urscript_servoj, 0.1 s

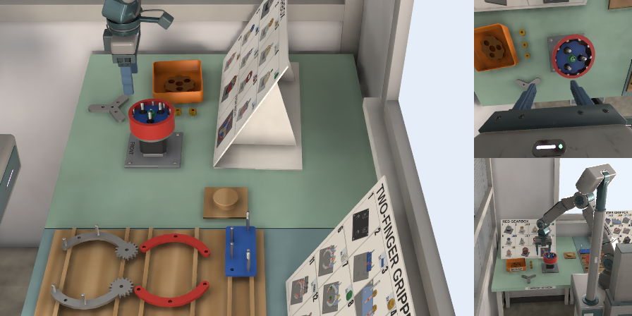R joints -46 30 4 105 -4 45 52, 385 378 154, 1 0 -100, 1 -100 0, 70. Torso joints 496. Base. Camera 632 -1023 1104, -1 77 -64, 100 1 0
servoj([-0.8047, 0.5310, 0.0745, 1.8294, -0.0613, 0.7804, 0.9045])
rq_move(94)
set_torso([0.496])
set_base([0.000, 0.000, 0.0000])

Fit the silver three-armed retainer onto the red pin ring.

servoj([-0.8945, 0.5853, 0.0772, 1.8071, -0.0651, 0.7463, 0.9998])
rq_move(171)
